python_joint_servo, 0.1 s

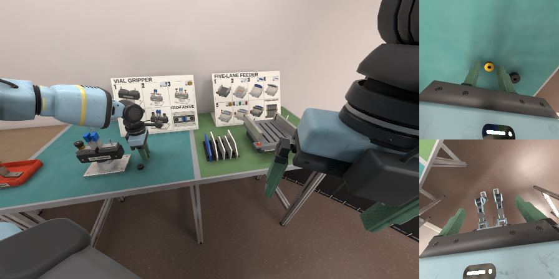R joints 132 21 -63 114 -66 113 -79, 359 -67 1085, 0 0 -100, 0 -100 0, 110. L joints -24 125 29 88 113 -62 139, 527 463 841, 0 0 -100, -84 -54 0, 38. Torso joints 355. Base. Camera 212 32 1269, 74 30 -61, 37 -93 0
right.servo_j([2.310, 0.365, -1.102, 1.992, -1.149, 1.965, -1.382])
right.gripper.move(0.110)
left.servo_j([-0.418, 2.180, 0.513, 1.536, 1.977, -1.083, 2.429])
left.gripper.move(0.038)
torso.move(0.355)
base.move(0.000, 0.000, 0.000)

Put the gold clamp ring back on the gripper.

left.servo_j([-0.429, 2.181, 0.512, 1.536, 1.974, -1.070, 2.431])
